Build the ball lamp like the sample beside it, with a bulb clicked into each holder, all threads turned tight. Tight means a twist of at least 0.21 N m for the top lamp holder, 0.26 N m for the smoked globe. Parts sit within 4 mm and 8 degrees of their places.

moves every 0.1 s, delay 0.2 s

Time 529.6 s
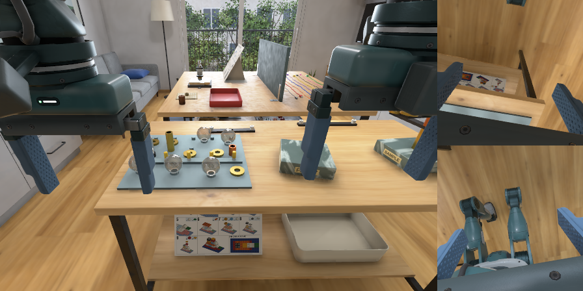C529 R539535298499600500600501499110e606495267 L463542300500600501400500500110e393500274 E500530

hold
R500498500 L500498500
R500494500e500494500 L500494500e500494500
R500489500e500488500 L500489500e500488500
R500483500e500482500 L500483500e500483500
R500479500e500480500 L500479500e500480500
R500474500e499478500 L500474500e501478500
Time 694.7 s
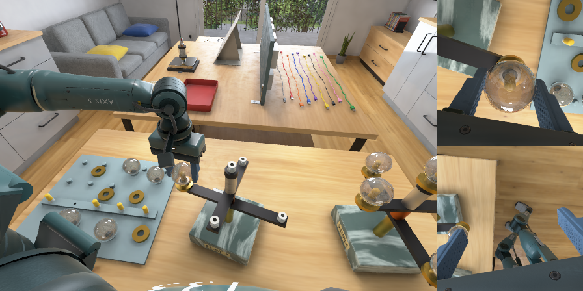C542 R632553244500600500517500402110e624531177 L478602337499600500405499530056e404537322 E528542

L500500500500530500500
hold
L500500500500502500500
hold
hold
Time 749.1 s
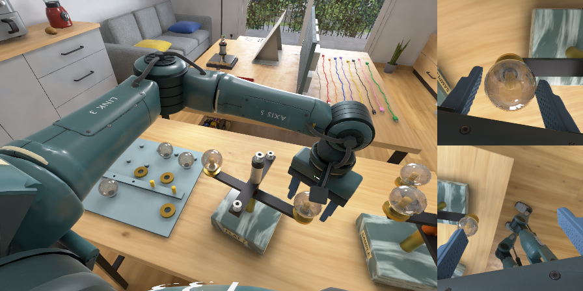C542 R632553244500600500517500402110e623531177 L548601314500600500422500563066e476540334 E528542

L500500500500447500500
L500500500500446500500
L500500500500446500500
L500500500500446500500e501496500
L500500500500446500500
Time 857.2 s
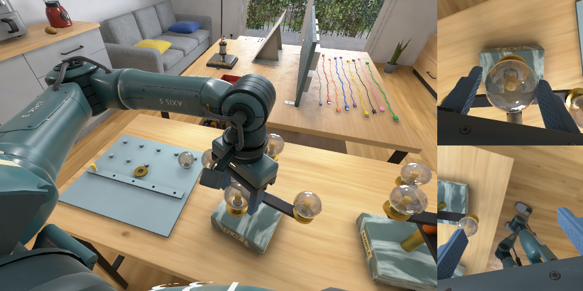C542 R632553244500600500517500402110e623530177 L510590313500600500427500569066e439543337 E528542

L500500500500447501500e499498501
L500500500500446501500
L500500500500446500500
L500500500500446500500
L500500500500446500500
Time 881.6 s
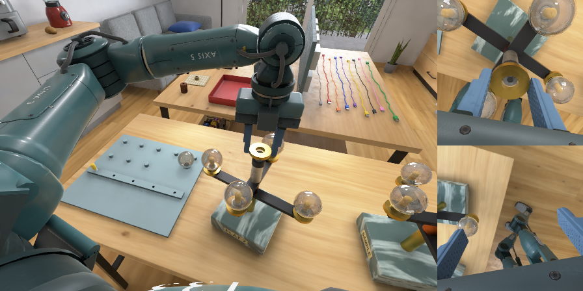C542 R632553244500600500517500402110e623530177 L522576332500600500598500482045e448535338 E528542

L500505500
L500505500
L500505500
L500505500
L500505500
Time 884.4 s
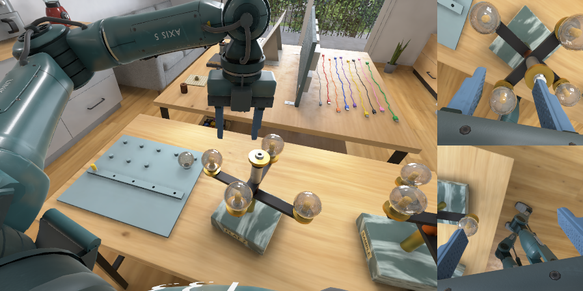C542 R632553244500600500517500402110e623530177 L506567336500600500600500498058e435530336 E528542

L441510516499486501500
L443517516499486501500
L445523516500485501500
L447527516501485500500
L449530515500485500500
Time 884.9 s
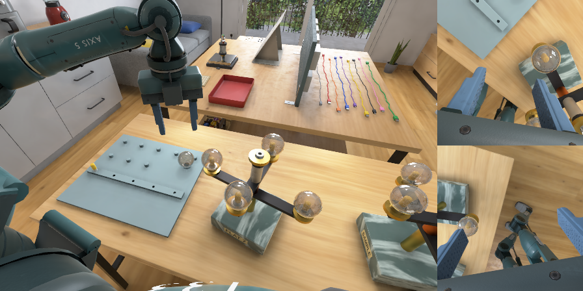C542 R632553244500600500517500402110e623530177 L475572345501600500597499525058e407534324 E528542

L450533515500485501500
L451534516500485501500
L452534516500486500500
L452534517500486500500
L451534518501485501500
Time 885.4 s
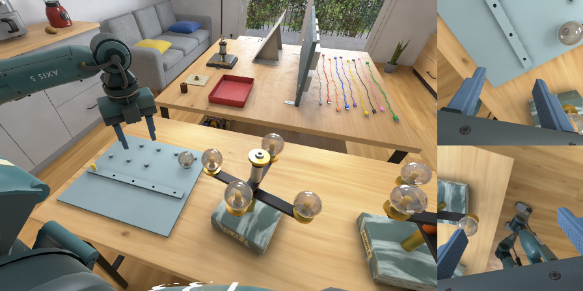C542 R632553244500600500517500402110e623530177 L447589354500600500586500551058e389539307 E528542

L451532518501485501500
L450530518500485500500
L449529519500485500500
L449528521501485500500
L450525520501486500500
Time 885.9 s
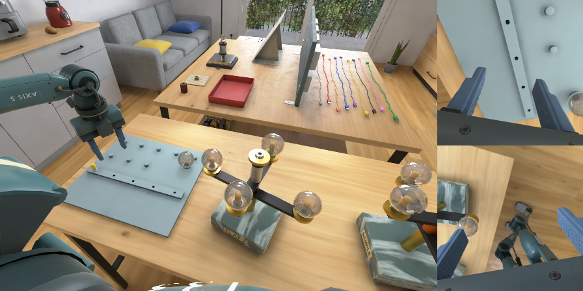C542 R632553244500600500517500402110e623530177 L420607363501600499568500573058e384539299 E528542

L452522519500487501500
L460517517500489501500
L470513513501492500500
L484506507501496500500
hold
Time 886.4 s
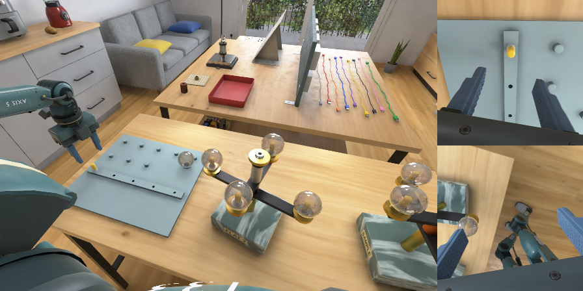C542 R632553244500600500517500402110e623530176 L395619373500600500549500587058e385540301 E528542

L501500501
hold
L501502500500500500471
L501509499
L501518499
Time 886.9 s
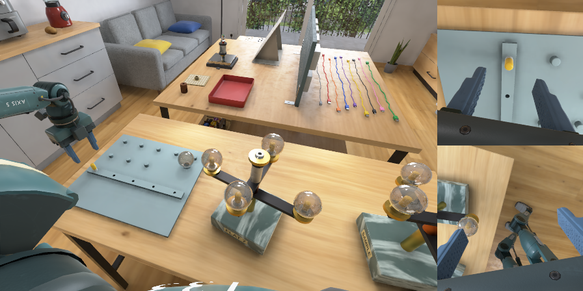C542 R632553244500600500517500402110e623530177 L393620374501600500547499588058e386541303 E528542

L500526500
L499530499
L500526500500500501500
L500519500
L500510500
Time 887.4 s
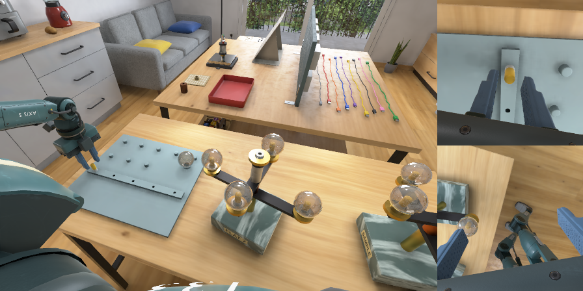C542 R632553244500600500517500402110e623530177 L393632374500600500547500588029e388544306 E528542

hold
hold
hold
L501499500500500500471
hold
L500500500
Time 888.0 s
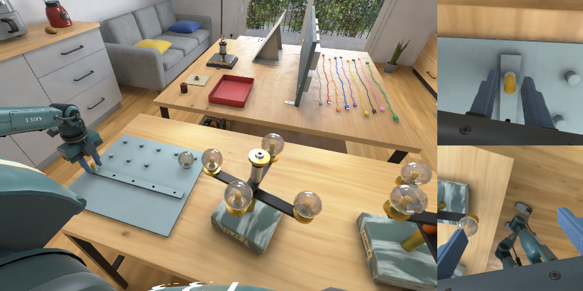C542 R632553244500600500517500402110e623530177 L393636374500600500547500588029e390545307 E528542

hold
hold
hold
L500495500
L500485500
L508474497
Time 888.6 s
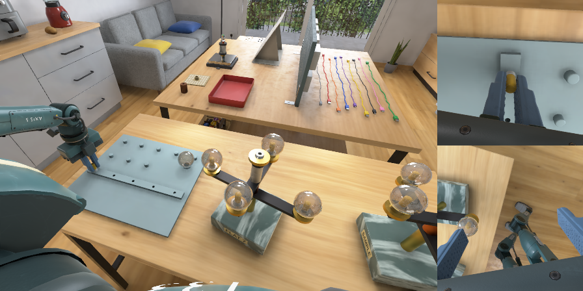C542 R632553244500600500517500402110e623530177 L393636374500600500547500588012e390545307 E528542

L521466492500501500500
L533463487
L540463483499502499500
L544464482499503499500
L546465482
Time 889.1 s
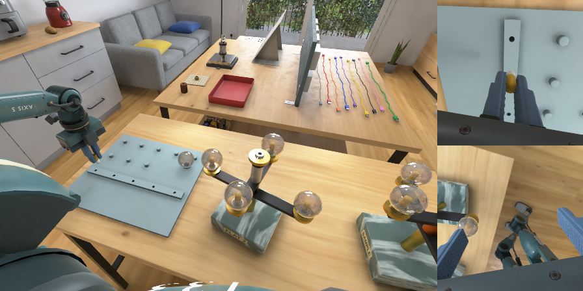C542 R632553244500600500517500402110e623530177 L403620370500600500548500588012e385541301 E528542

L546465482499502500500
L546465483499502500500
L547465483500503499500
L547465484
L546465484499502500500
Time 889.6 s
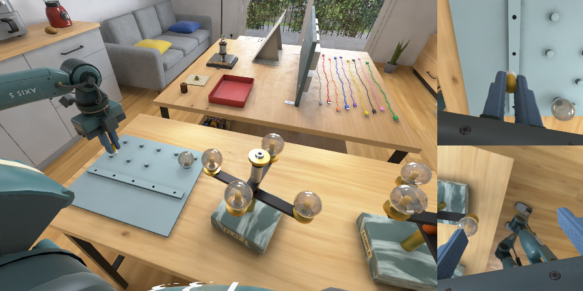C542 R632553244500600500517500402110e623530177 L428600360500600500552500586012e384538299 E528542

Re499500500 L546466485499502500500e515499522
L547466486499503500500e518496525
Re499499500 L547466486e522494528
L548468486499502500500
L549469486500503500500
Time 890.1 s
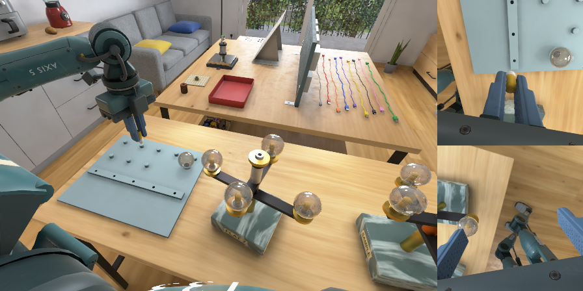C542 R632553244500600500517500402110e623530177 L453582352500600500556500583012e390539308 E528542

L551472486
L553475486500502499500
L555481486499502499500
L556486485500502499500e546486524
L557492484500502500500e548481520
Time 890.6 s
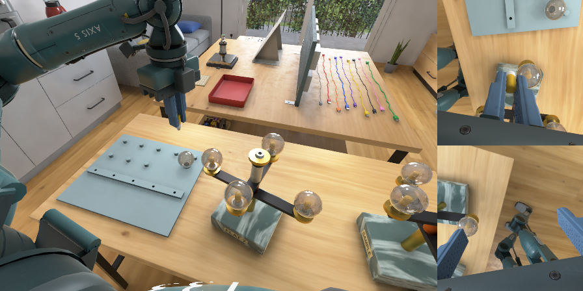C542 R632552244500600500517500402110e623529176 L481565344500600500559500581012e408533325 E528542

L557497485500503500500e550482516
L557503485e551490513
L554507486500502499500e550495509
L547509487500502499500
L537509490500502499500
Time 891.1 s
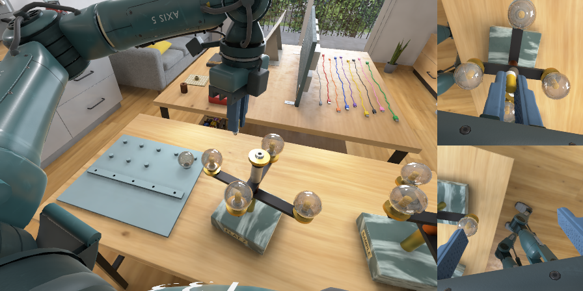C542 R632553244500600500517500402110e623530176 L512563335499600500562501578012e435526335 E528542

L524507494
L510503498
hold
L499500500
hold
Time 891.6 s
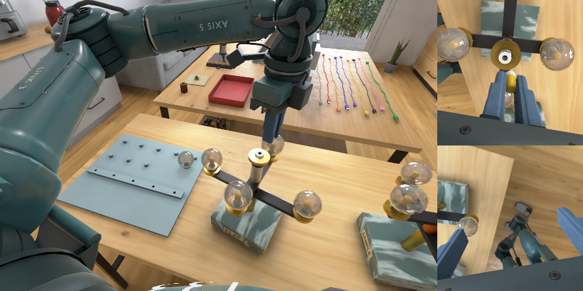C542 R632552244500600500517500402110e623529176 L526566332500600500564500577012e451525337 E528542

L500500500
L499501500
L495504499
L490509499
L491512499
L495512499
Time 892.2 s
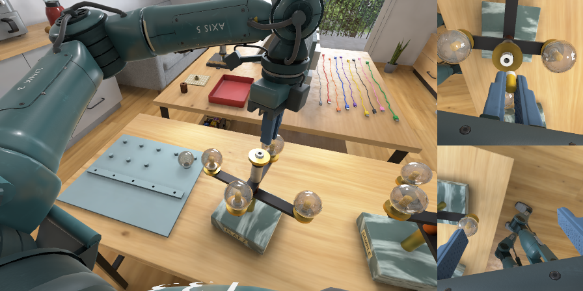C542 R632552244500600500517500402110e623529176 L524568331500600500564500577012e450526337 E528542

L499507500
L500502500
hold
hold
L500501500
L500503500
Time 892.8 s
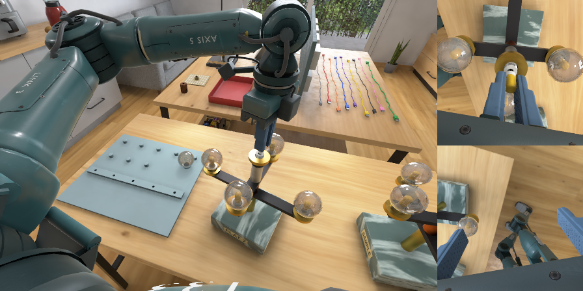C542 R632552244500600500517500402110e623529176 L522572331500600500564500577012e448528337 E528542

L500505500
L500506500
L500500500
hold
hold
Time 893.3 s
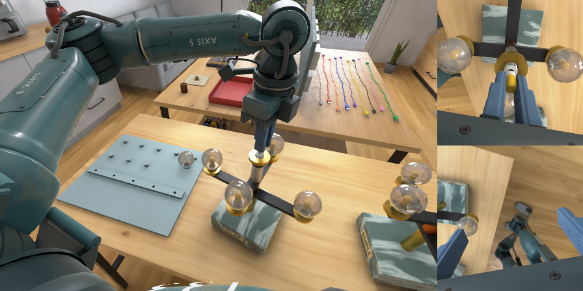C542 R632552244500600500517500402110e623529177 L522572331500600500564500577012e448528338 E528542

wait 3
L500501500
L500502500
L500502500
hold
hold
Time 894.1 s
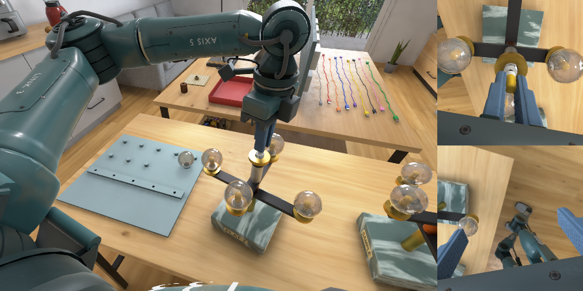C542 R632552244500600500517500402110e623529176 L522572331500600500564500577012e448528337 E528542

hold
L500500500
hold
L500502500
L500504500
L501505499
L501504499
L500504499
L500505499
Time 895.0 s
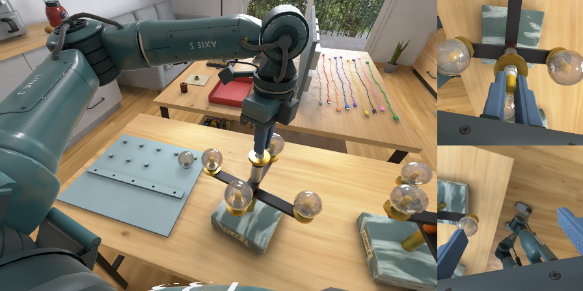C542 R632552244500600500517500402110e623529176 L522574331500600500564500577012e448529337 E528542

L500500500
hold
hold
hold
hold
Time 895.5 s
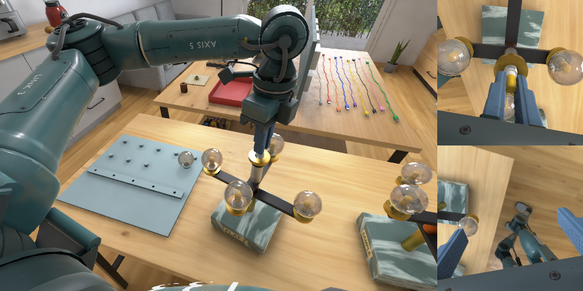C542 R632552244500600500517500402110e623529176 L522574331500600500564500577012e447529337 E528542

hold
L501504499
L500509499
L500513499
L500516499
L500517499
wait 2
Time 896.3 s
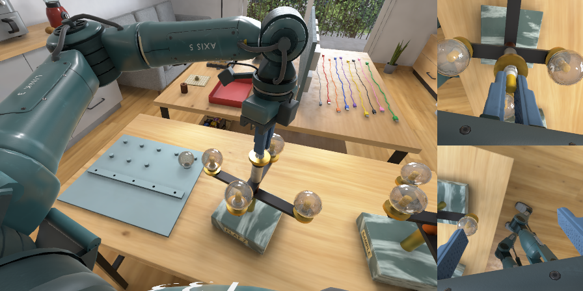C542 R632552244500600500517500402110e623529177 L522574332501600501564499577012e447529338 E528542

L501516499
hold
L501512499
L501507499
L501502499
L501498499
hold
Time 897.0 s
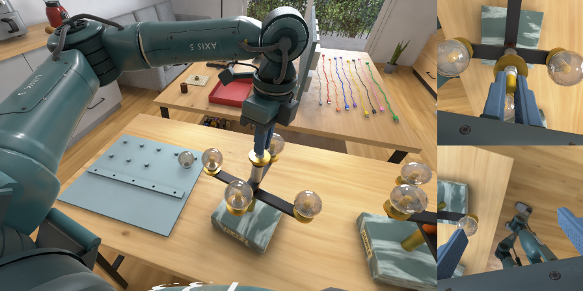C542 R632552244500600500517500402110e623529177 L522574332500600501564499577012e448529338 E528542

hold
hold
hold
L501498499500500500517
L501499499
hold
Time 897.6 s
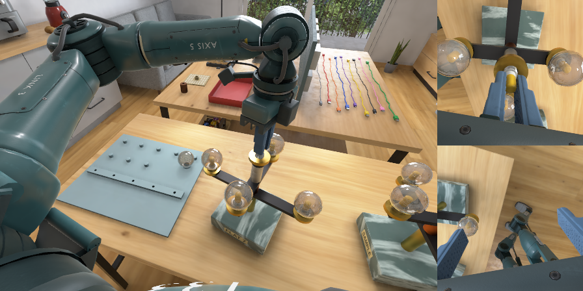C542 R632552244500600500517500402110e623529176 L522574331500600500564500577012e448529337 E528542

L500501501499500500500
hold
hold
hold
hold
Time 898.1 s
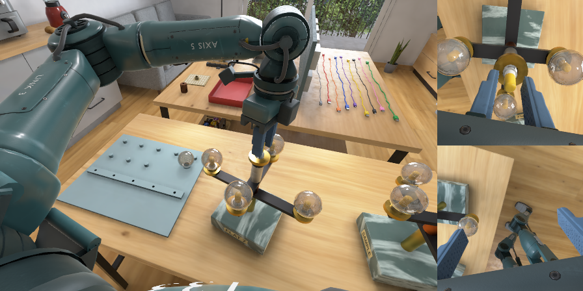C542 R632552244500600500517500402110e623529176 L522574331500600500564500577029e448529338 E528542

hold
hold
hold
L499501500
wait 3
L500489500500500500540
L499478501500500500540
L493470506500497500540
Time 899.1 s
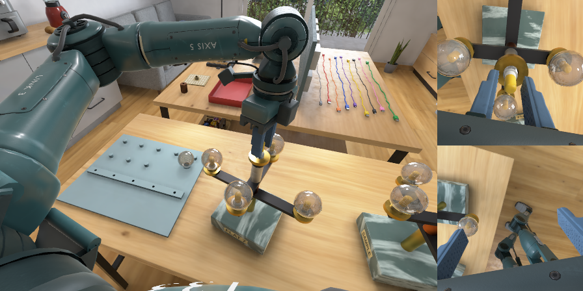C542 R632552244500600500517500402110e623529176 L522574331500600500564500577029e447529337 E528542

L483471514500494500536e483480495
L469483527500492500500e470485494
L458499537500490500500e461500494
L456518539500488500500e460512494
L460532537500488500500e466517494
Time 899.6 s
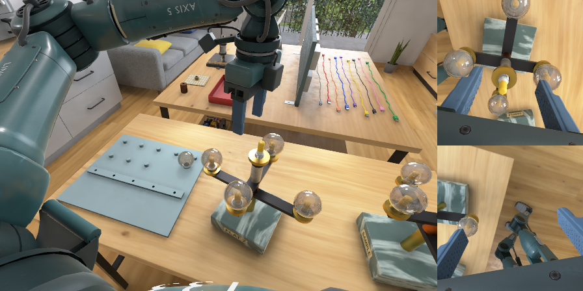C542 R632553244500600500517500402110e623529177 L512562340500600500556500583070e440522336 E528542

L465540534500489500500
L468544532500489500500
L469548530501488501500
L471549529501488501500
L472549529500489500500
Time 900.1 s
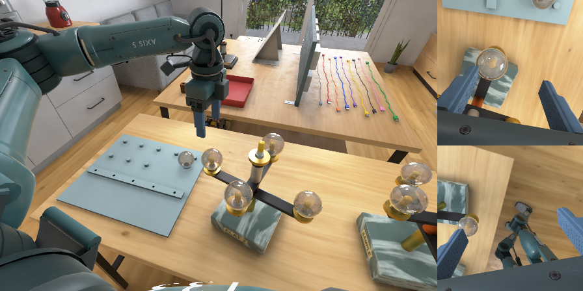C542 R632552244500600500517500402110e623529176 L492581359500600499537501593075e423531332 E528542

L472549529500489500500
L473549528501489500500
L475546527501489500500
L479537523501491500500
L484528517501494500500
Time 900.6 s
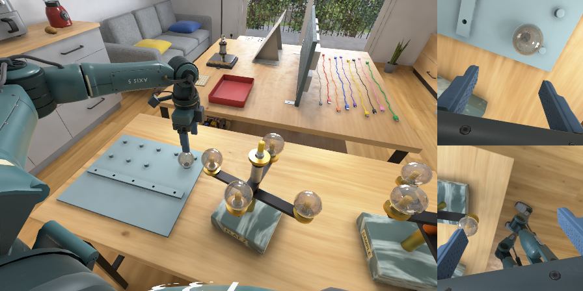C542 R632552244500600500517500402110e623529176 L477608375500600500516500599075e417541330 E528542

L492515509500496500500
hold
hold
hold
hold
